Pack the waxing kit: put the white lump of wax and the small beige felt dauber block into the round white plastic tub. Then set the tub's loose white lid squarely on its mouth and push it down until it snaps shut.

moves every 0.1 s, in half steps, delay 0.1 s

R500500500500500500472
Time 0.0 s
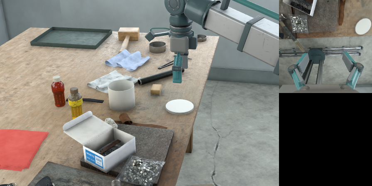C526 R528625532500600500526500597096e547574517

R483510509499504501500
R458528520499510501500
R427550535496518501500
R400568548494524503500
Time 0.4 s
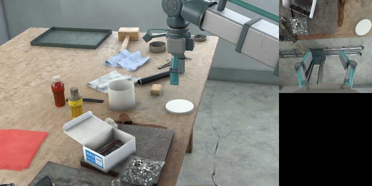C526 R524627534500600499529501596074e545575518

R386576557493528504500
R379582561493530504500
R376584561493530504500
R376584561493530504500
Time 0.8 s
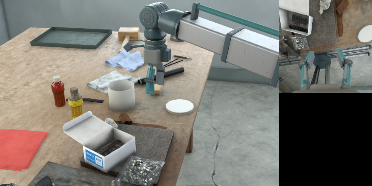C526 R506639543498600496543505590068e529585528

R375584562493530504500
R375584562494532506500
R385578558494530506500
R399568549496528504500
